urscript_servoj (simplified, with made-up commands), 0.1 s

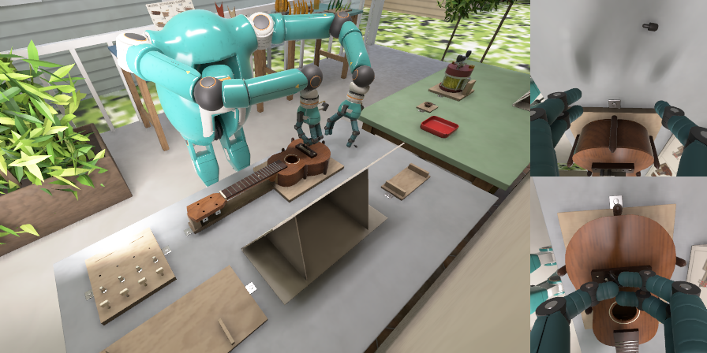R joints 92 0 -64 60 73 -92 72, 433 175 102, 2 2 -100, 100 6 3, 0, tips 0 -9 130, 12 8 131, -12 4 129. L joints 63 84 -68 100 -75 62 27, 433 341 57, 2 -30 -95, 100 5 0, 89, tips 0 54 145, 12 -53 147, -12 -53 147. Torso joints 478. Base. Camera 1004 -347 646, -63 37 -68, 54 84 -3
right: servoj([1.6122, -0.0043, -1.1139, 1.0457, 1.2665, -1.6123, 1.2575])
right: rq_move(255)
right: set_thumb([0.000, -0.009, 0.130])
right: set_index([0.012, 0.008, 0.131])
right: set_middle([-0.012, 0.004, 0.129])
left: servoj([1.0918, 1.4694, -1.1941, 1.7482, -1.3042, 1.0791, 0.4755])
left: rq_move(74)
left: set_thumb([0.000, 0.054, 0.145])
left: set_index([0.012, -0.053, 0.147])
left: set_middle([-0.012, -0.053, 0.147])
set_torso([0.478])
set_base([0.000, 0.000, 0.0000])

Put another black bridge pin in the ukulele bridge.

right: servoj([1.5368, 0.1949, -1.1099, 1.3569, 1.2428, -1.6041, 1.1664])
right: set_thumb([0.000, -0.005, 0.128])
right: set_index([0.012, 0.004, 0.129])
left: servoj([1.0917, 1.4676, -1.1949, 1.7465, -1.3050, 1.0798, 0.4757])
